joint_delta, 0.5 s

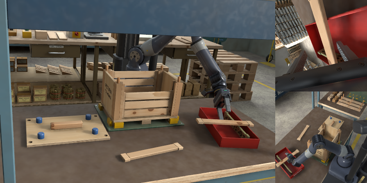R joints -42 55 84 -85 45 36, 590 273 83, 79 -24 -57, -55 15 -82, 82. Torso joints 481. Base. Camera 1649 -642 635, -87 36 -34, 35 93 10

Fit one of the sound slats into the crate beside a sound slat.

R530542457477476496500 B500500500
